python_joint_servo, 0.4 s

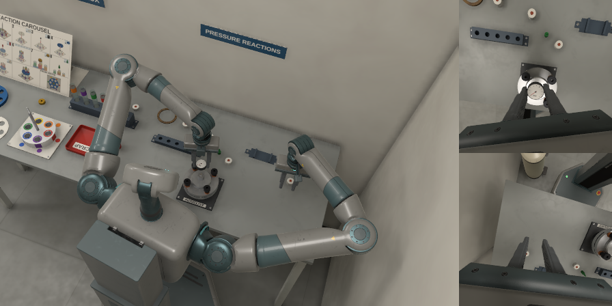R joints 124 61 -105 122 -69 94 44, 471 -323 200, 0 0 -100, -27 96 0, 36. L joints 117 20 -97 125 112 -78 126, 414 22 165, 0 1 -100, 42 -91 -1, 43. Torso joints 585. Base. Camera -406 -425 1623, 52 21 -83, 46 -89 6
right.servo_j([2.165, 1.057, -1.836, 2.132, -1.199, 1.634, 0.775])
right.gripper.move(0.036)
left.servo_j([2.036, 0.345, -1.693, 2.174, 1.956, -1.370, 2.193])
left.gripper.move(0.043)
torso.move(0.585)
base.move(0.000, 0.000, 0.000)

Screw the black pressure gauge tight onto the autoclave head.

left.servo_j([2.036, 0.331, -1.689, 2.172, 1.957, -1.363, 2.208])
left.gripper.move(0.032)
